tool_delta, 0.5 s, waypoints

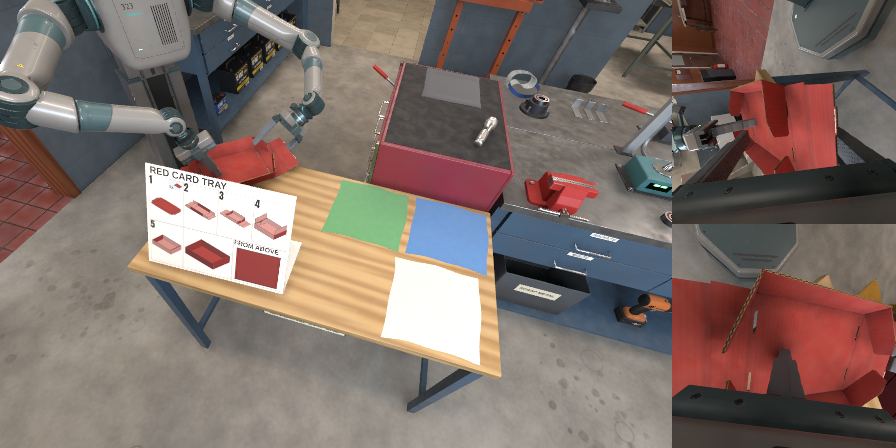R -381 833 890, 30 94 18, 81 -35 48, 0. L -211 812 1013, -68 61 -41, 52 80 31, 128. Base. Camera 1650, 6 78 62, 100 -8 0

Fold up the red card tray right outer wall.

R500498504500500500501 L499451493492500500500 B500500500
